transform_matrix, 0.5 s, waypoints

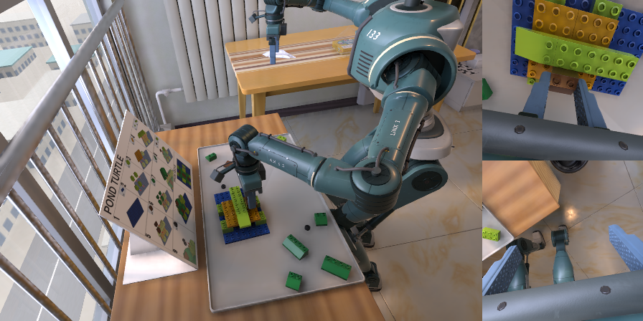R 420 -220 255, 0 0 -100, 0 -100 0, 110. L 424 381 72, 0 0 -100, 42 -91 0, 30. Base. Camera 286 943 700, 20 -74 -64, -98 -19 -8
right matrix: 1.000 0.000 0.000 0.420 0.000 -1.000 0.000 -0.220 0.000 0.000 -1.000 0.255; gripper: 0.110
left matrix: 0.910 0.416 -0.001 0.424 0.416 -0.910 -0.004 0.381 -0.003 0.003 -1.000 0.072; gripper: 0.030
base: 0.000 0.000 0.000

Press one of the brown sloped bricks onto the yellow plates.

left matrix: 0.909 0.416 0.000 0.426 0.416 -0.909 -0.004 0.382 -0.001 0.003 -1.000 0.048; gripper: 0.000
